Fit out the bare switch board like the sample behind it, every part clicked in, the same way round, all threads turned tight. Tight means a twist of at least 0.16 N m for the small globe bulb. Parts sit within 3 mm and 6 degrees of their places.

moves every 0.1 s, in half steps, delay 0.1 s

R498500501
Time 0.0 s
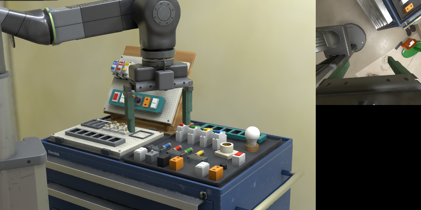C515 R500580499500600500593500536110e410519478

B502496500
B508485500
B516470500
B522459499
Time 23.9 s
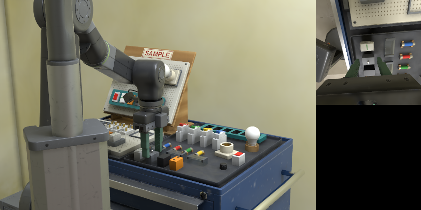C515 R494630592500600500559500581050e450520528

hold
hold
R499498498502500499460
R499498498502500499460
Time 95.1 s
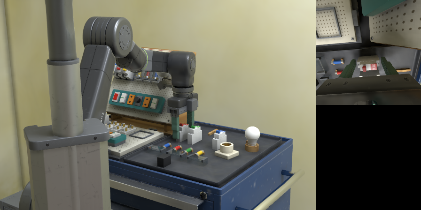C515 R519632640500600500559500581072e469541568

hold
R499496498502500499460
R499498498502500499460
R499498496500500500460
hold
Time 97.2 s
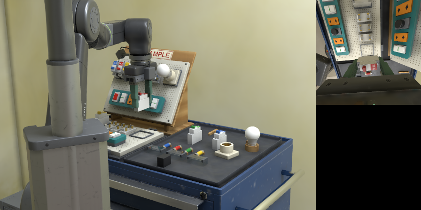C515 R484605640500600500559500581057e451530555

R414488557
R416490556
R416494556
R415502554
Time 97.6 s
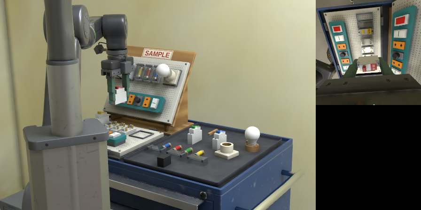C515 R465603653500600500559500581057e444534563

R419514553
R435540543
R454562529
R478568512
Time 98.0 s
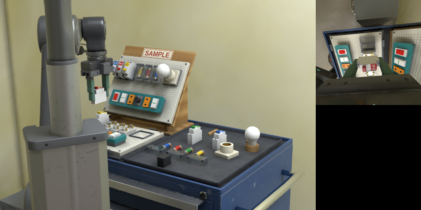C515 R448607665500600500559500581057e437541573

R494560502
R499548498
R499534496
R499516496
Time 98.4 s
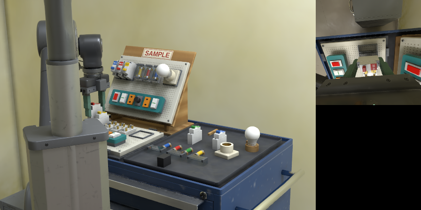C515 R445621667500600500559500581057e436544577

hold
R499498498
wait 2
R501500498
R501504498
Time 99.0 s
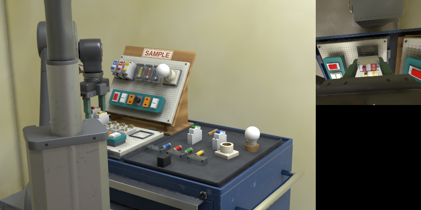C515 R445624667500600500559500581057e436544577

R501508496
R499512496
R499516498
R499520498
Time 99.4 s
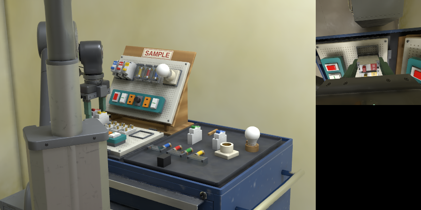C515 R445626667500600500559500581057e436544577

R499522498
R499530498
hold
R499528498
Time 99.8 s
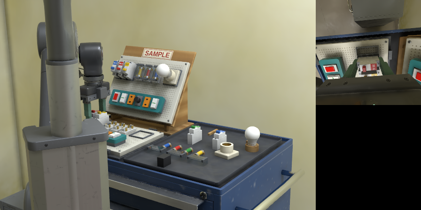C515 R445627667500600500559500581057e436545578

R499512498
R499498498
R499494498
hold
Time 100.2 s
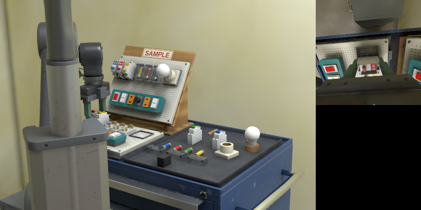C515 R445627667500600500559500581057e436545578

hold
R501494498500500500515
hold
hold
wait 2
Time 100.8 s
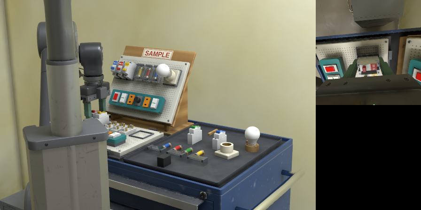C515 R445627667500600500559500581057e436544577

hold
R499484496
R501454496
R520444482
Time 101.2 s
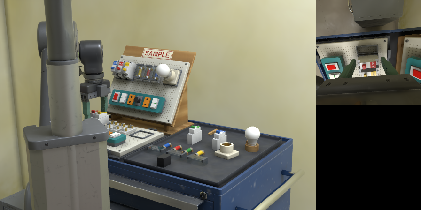C515 R445624667500600500559500581072e436544577

R552460461
R576478444
R583490438
R583496438
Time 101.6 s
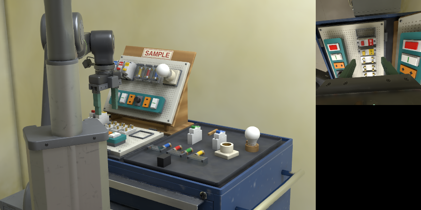C515 R458616658500600500559500581072e441538570

R583498438
R584498437
R585498439
R586496441
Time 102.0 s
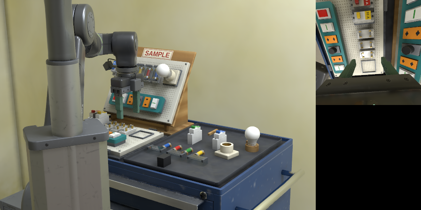C515 R477616645499600500559500581072e448533561

R586496443
R589498445
R589496447
R590496450
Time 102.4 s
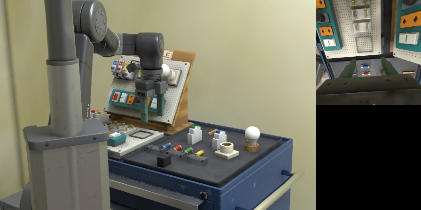C515 R497616633499600500559500581072e455530555

R592496456
R596498463
R597498469
R598496477
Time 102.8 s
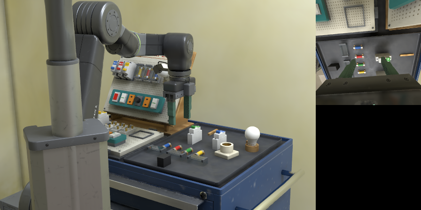C515 R518615624499600500559500581072e463531553

R597496482
R589500486499498498500
R573504488
R552510492
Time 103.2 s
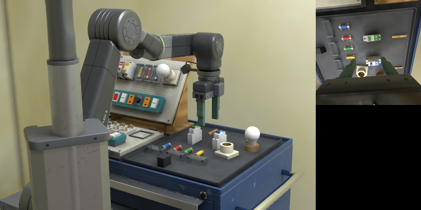C515 R537615621500600500559500581072e474536556

R531516493
R517516495
hold
hold
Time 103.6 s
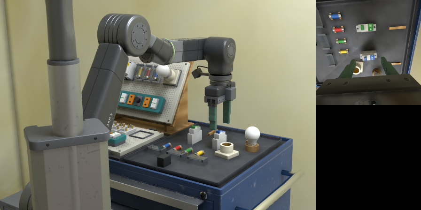C515 R546619620500600500558500581072e479539558

hold
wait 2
R498498501
hold
R498500499
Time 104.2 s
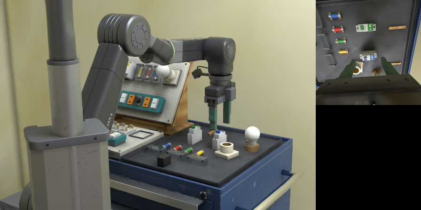C515 R546619620500600500558500581072e480539558

hold
hold
R497538497
R497576497500502500500
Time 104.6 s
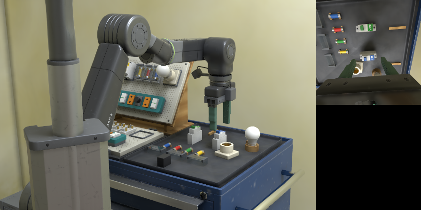C515 R546619620500600500558500581072e480539558

R499566498
R499532498
R497510497
hold
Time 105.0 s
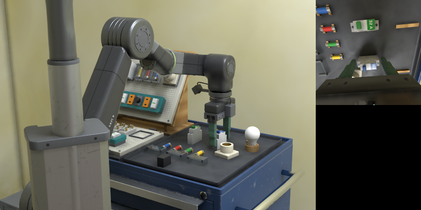C515 R546632620500600500559500581072e481541561

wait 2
R499498498500500500460
R499498498500500500460
R499498498502500499460
hold
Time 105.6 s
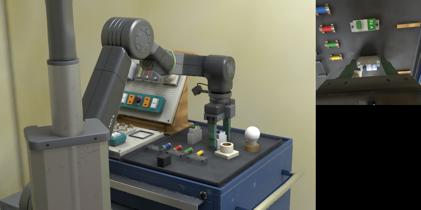C515 R546632620500600500559500581069e481541561

R498498499500500500460
R498498499500500500490
R498482499500500500490
R498452499500500500490
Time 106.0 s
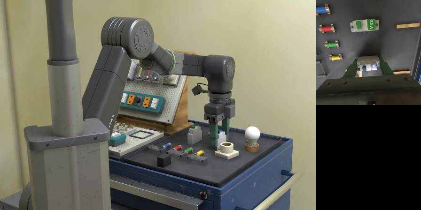C515 R546632620500600500559500581057e481541561

R489428491
R470420475
R450428460
R433450444
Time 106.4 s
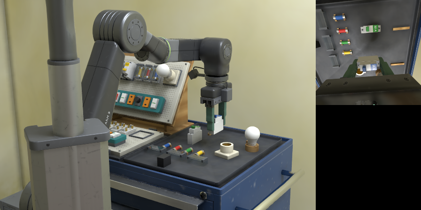C515 R541617616500600500559499581057e477536556

R422468441
R414476445
R409480463
R401482488
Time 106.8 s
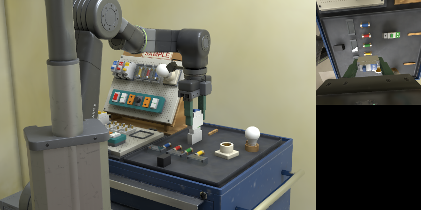C515 R524610604500600501559499581057e464526541

R400484515
R404486535
R408488550
R413488559
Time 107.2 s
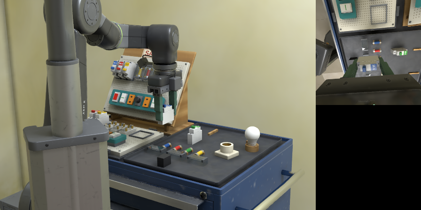C515 R502607609500600500559500581057e454522534

R418490564
R421490567
R424490571
R425492574
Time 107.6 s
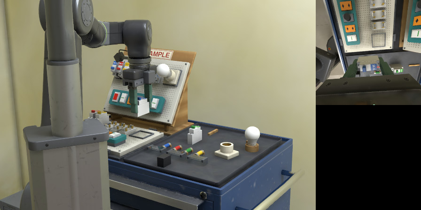C515 R484605623500600500559500581057e449523540

R427492574
R427492574
R429492573
R429492573
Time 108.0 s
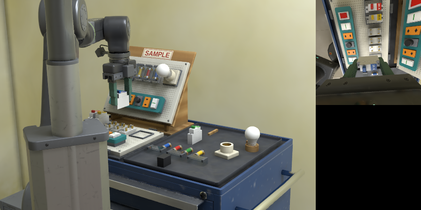C515 R468603641500600500559500581057e445527551

R429492573
R427494574
R429502573
R430510571
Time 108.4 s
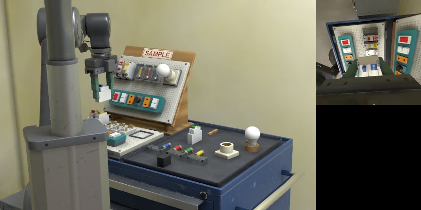C515 R452602658500600500559500581057e440535564

R438530563
R453556546
R472568526
R488564509
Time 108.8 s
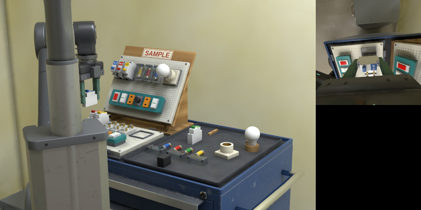C515 R440612671500600500559500581057e434545577

R498554499
R501542496
R499526498
hold
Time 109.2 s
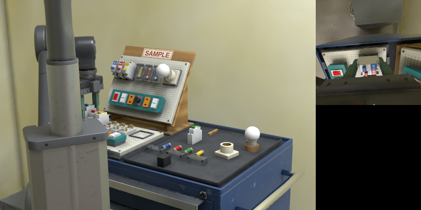C515 R439623671500600500559500581057e433547580

hold
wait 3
R501498496
hold
hold
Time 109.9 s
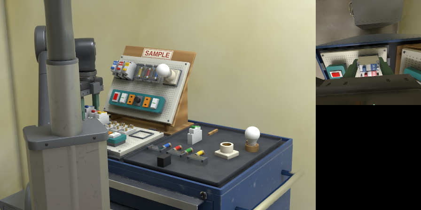C515 R439624671500600500559500581057e433547580

hold
R501500498
R501504498
R501510498
R499512498
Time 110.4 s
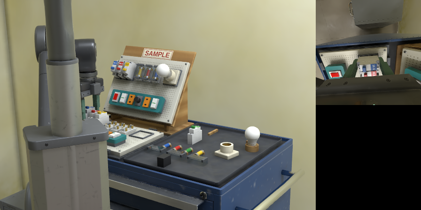C515 R440625671500600500559500581057e433547580

R499514498
R499518498
R499522498
R499530498
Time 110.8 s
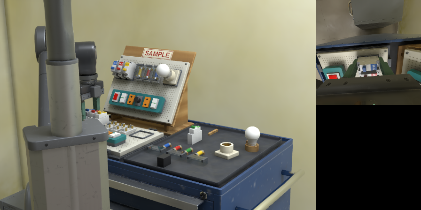C515 R440627671500600501559499581057e433547581

R499532498
R499528498
R499512498
R499496498
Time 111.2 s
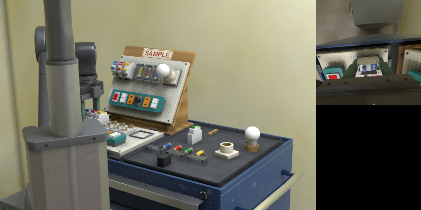C515 R439627671500600501559500581057e433548581

R499492498
hold
hold
R501492498500500500515
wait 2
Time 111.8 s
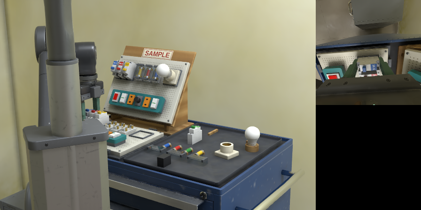C515 R439627671500600501559500581057e433547580

hold
hold
R499498496
R497486497
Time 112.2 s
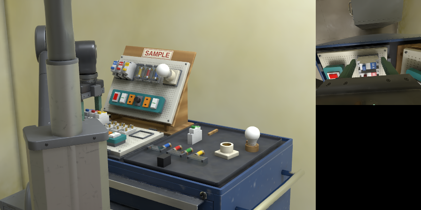C515 R440626671500600501559499581072e433547580

R499454496
R511436489500508500500
R530440473500522500500
R546458463500532500500
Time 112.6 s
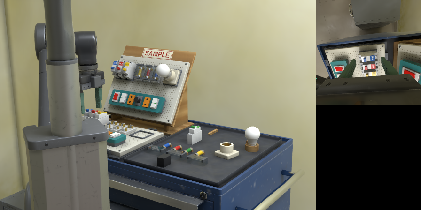C515 R441616670500600500563500578072e434545578

R552478457500534500500
R550494457498536501500
R550502457498536501500
R551506459500536500500
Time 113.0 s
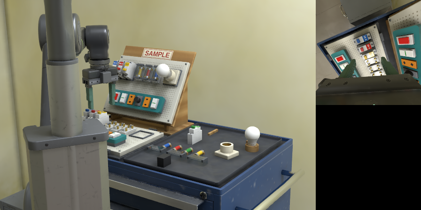C515 R453613661500600500582500558072e439539571

R552508457500536500500
R552508457499536498500
R552510457499536498500
R550510457500536500500
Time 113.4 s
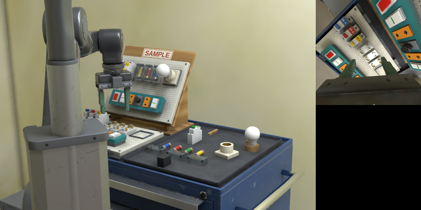C515 R465615652500600500594500533072e444535565

R550510457500536500500
R550510457500536500500
R550512457500536500500
R550510455500536500500
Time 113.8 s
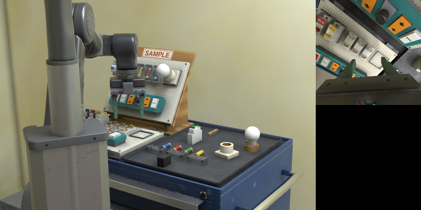C515 R476618643499600500600501505072e448532559

R552510455499536498500
R552510457499536498500
R550510457500536500500
R550510457500536500500
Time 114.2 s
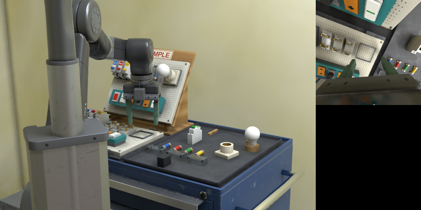C515 R488620633500600500597500477072e452530555

R550512457500536500500
R549514458500534500500
R547514460499532498500
R539518467499528498500
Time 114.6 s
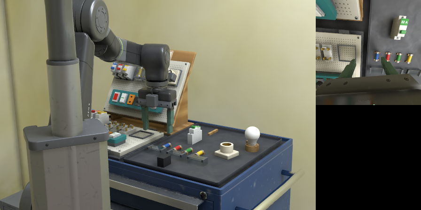C515 R500624624499600500587501452072e456529551

R525524479500518500500
R511520487500510500500
hold
R499500496
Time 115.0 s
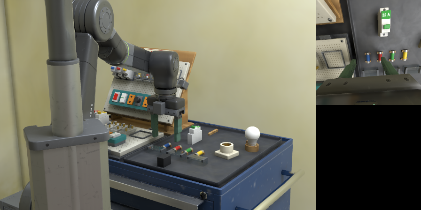C515 R505628620500600500581500441072e459529551

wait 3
R498498499
hold
hold
R498498499500500500460
R498498499500500500460
R498500499500500500460
hold
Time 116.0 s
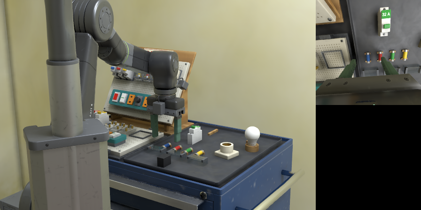C515 R505628620500600500581500441072e459529551

R499498498500500500460
R499498498500500500475
hold
hold
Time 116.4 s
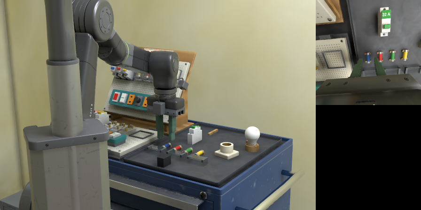C515 R505628620500600500581500441032e459529551

hold
hold
R498500499
R498516499
R496530499
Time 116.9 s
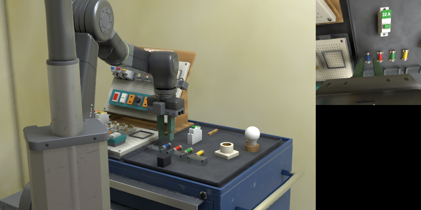C515 R505628621500600500581500441024e459529551

R498530499
R498522499
R499510498
R499502496
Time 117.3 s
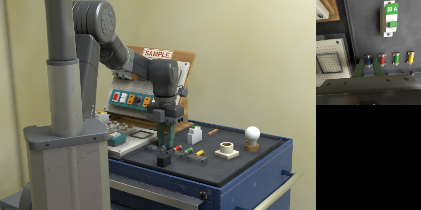C515 R504635621500600500581500441024e460530553

hold
hold
R498498499500500500476
hold
hold
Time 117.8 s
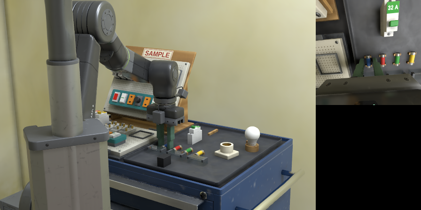C515 R504635620500600500581500441024e460530554

hold
R499498498
hold
R499496498
R499486498
